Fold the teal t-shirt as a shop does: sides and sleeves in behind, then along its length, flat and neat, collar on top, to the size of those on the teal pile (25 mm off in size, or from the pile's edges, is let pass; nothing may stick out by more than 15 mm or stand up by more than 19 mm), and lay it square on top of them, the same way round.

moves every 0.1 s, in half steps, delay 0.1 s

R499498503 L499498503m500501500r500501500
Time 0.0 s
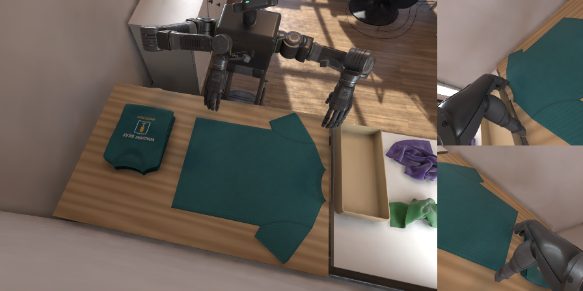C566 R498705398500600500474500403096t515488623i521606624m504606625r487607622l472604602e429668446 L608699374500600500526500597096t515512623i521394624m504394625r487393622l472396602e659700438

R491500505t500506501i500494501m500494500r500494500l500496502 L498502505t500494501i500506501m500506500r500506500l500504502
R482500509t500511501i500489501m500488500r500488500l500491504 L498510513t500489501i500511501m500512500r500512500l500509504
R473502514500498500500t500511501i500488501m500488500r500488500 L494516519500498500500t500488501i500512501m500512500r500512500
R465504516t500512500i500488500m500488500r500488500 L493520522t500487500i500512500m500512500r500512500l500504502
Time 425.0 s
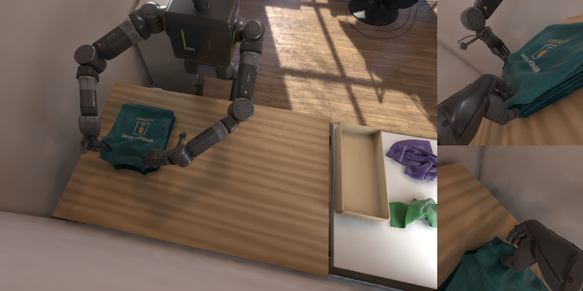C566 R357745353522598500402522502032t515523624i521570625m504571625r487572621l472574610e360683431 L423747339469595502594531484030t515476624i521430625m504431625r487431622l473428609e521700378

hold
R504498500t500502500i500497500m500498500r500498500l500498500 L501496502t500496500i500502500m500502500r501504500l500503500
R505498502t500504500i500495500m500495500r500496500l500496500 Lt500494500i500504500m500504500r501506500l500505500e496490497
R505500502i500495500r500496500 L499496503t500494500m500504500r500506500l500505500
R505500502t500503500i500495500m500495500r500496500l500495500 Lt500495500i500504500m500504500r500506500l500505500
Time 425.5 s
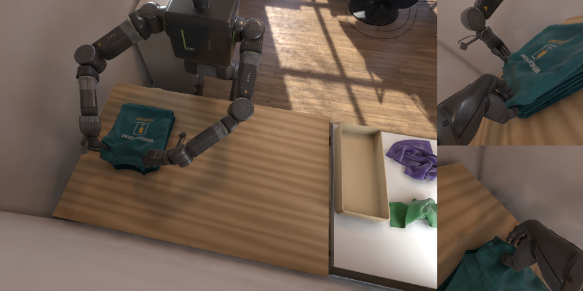C566 R357745353522598500402522502027t515526624i521567625m504568625r487569621l472571610e360683431 L423747339469595502594531484024t515472625i521433625m504433625r488435622l473432609e521700378

Rt500503500i500495500m500495500r500496500l500495500 L499496503t500496500i500504500m500504500r500506500l500505500
R505498502i500495500m500495500r500496500l500494500 Lt500495500i500504500m500504500r500506500l500505500
R505498502t500503500i500494500m500495500r500496500l500494500 L499496503t500495500i500504500m500504500r500506499l500505500
R505498502t500503500i500494500m500495500r500496500l500494500 Lt500495500i500504500m500505500r500506499l500505500
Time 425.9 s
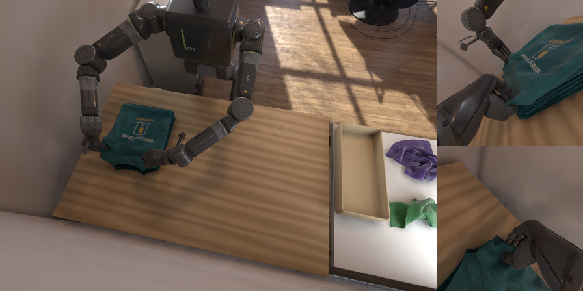C566 R358746353522598500402522502018t515529624i521561626m504562625r487564621l472565610e360683431 L422747339469595502594531484013t515466625i521438625m504438625r488442622l472438609e520699378

R505496502t500503500i500494500m500495500r500496500l500493500 L499496503t500495500i500504500r500506500l500505500
R505496502t499504500i500494500m500495500r500496500l501493499 Lt500495500i500505500m500505500l500505500
Rt499504500i500494499m500495500r500496500l501493499 Lt500495500i500505500m500505500r500505500l500505500
Rt500504500i500493499m500495500r500495500l500494500 Lt500494500i500505500m500505500r500505500l500505500
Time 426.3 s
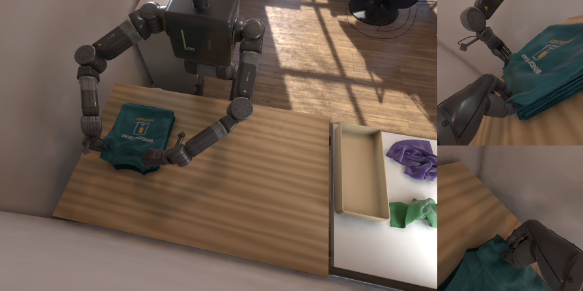C566 R358746353522598500402522502008t515532624i521554626m504556626r487559621l472556609e360683431 L422746339469595502594531484004t515461625i521442626m504443625r488449622l472444609e520699378

Rt500505500i500494499m500495500r500495500l500495500 Lt500493500i500506500m500506500l500505500
Rt500505500m500494500r500495500l500496500 Lt500495499i500508499m500507499l500504500
Rt500506500m500494500r500495500 Lt500497498i500509498m500508499
Rt500504499m500497499r500495500 Lt500487496m500505497
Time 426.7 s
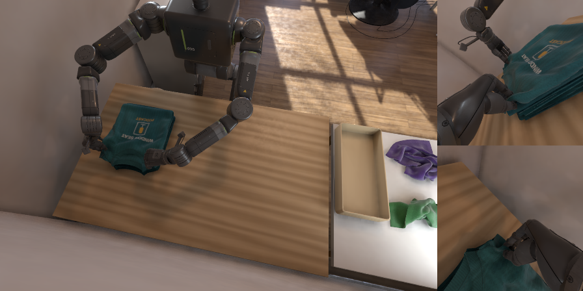C566 R358746353522598500402522502001t515534625i522550626m504551626r487553621l472550609e360683431 L422746339469595502594531484002t515462627i521445627m504446627r487453622l472450609e520699378

Rt502518494i498490496m500495497r500494500 Lt502470489i498514494m501508495
Rt503531487i497483492m501491495 Lt504456482i498520491m501510494
Rt505540480i497477489m501488494 Lt505454477i498523489m501513493
hold
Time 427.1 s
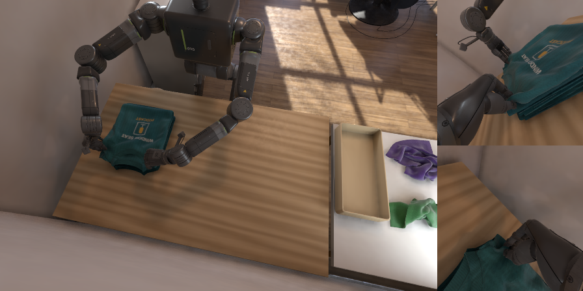C566 R358746353522598500402522502000t514536625i522550626m504549626r487547622l472549609e360683431 L422746339469595502594531484000t514460626i519444627m504445627r487453622l472451609e520699378

hold
Rm497489493
hold
R501496502499502498500 L501496502499500503500
R499494503499502494500 L501496502499502507500
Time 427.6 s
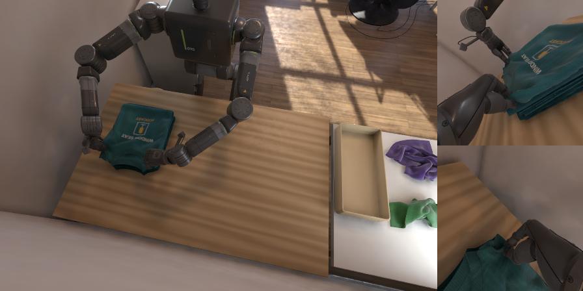C566 R358746353522598500402522502000t515537625i521550626m508550626r487547622l472549609e360683431 L422746339469595502594531484000t515459626i520444627m504445627r487452622l472451609e520699378

R496494505497502490500 L503496501500502509500
R493492504497502490500 L503494501501500511500
R493492504496502488500 L501494502500500513500
R495490503495502487500 L502494504501500515500
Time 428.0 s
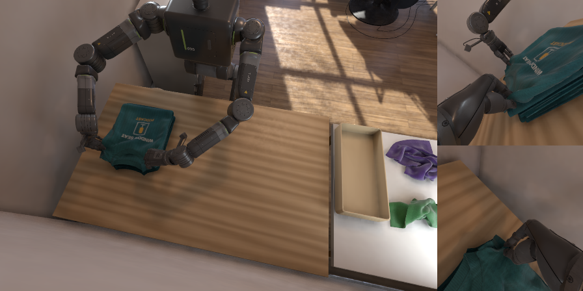C566 R357745353529596498404529503000t515537625i521550626m507550626r487547622l472549609e359683433 L421746339462593503591538483000t515459626i520444627m504445627r487452622l472451609e521701379

R493492504495504487500 L501494502501500515500
R493492504495504487500 L501496502499502516500
R493492504496502484500 L501494502499502516500
R493492504496502484500 L501496502501500515500
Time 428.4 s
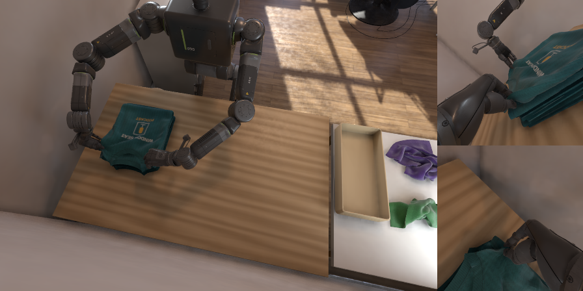C566 R356744354539592494408539504000t515537625i521550626m507550626r487547622l472549609e357683435 L421745339452587503586548482000t515459626i521444627m504445627r487452622l472451609e522705380

R493492504496502488500 L501494502500500513500
R495492503497502490500 L501496502499500512500
R496492502497502490500 L501494502501500511500
R497494504498502492500 L501498502502500508500
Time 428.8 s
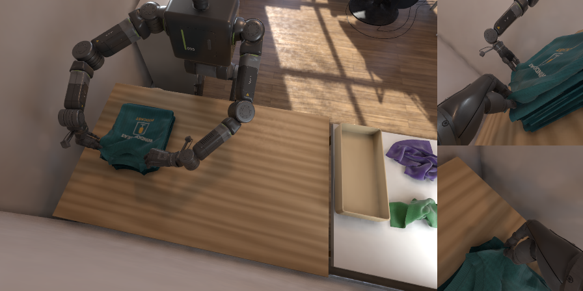C566 R354742354547588491412548504000t515537625i521550626m507550626r487547622l472549609e356683437 L420744339444583503581556483000t515459626i521444627m504445627r487452622l472451609e522709382

L501498502500500504500
R501498502499500498500
hold
hold
